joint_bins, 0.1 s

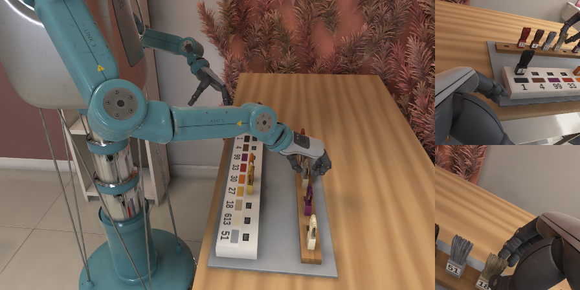R joints 24 35 -37 77 25 -34 49, 543 -270 86, 16 29 -94, 97 -22 10, 23, tips 15 28 124, 21 65 125, 4 67 125. L joints -4 28 -29 104 55 -44 32, 316 66 98, -27 -75 -60, -95 13 27, 96, tips 15 12 123, 21 -106 124, 4 -106 125. Torso joints 479. Base. Camera 309 -988 620, 2 85 -53, 100 -5 -3

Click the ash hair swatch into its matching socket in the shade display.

129 124 127 119 127 134 126 40 128 133 127 128 126 127 128 126 128 128 128 128 128 128 128 128 255 128 128 128 128 128 128 128 128 128 128 128 128 128
